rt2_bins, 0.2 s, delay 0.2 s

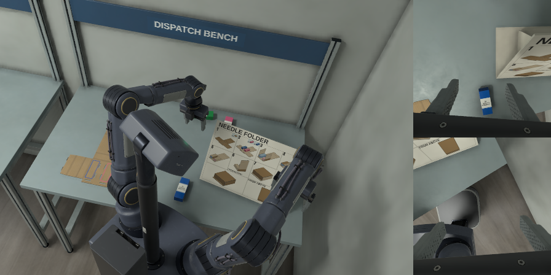R 333 -296 385, 0 0 -100, 0 -100 0, 110. L 471 202 272, 10 -5 -99, 11 -99 7, 68. Base. Camera -399 -385 1462, 55 33 -77, 59 -80 8

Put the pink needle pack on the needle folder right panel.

0 128 128 128 128 128 128 0 155 142 111 125 123 134 97 128 128 128
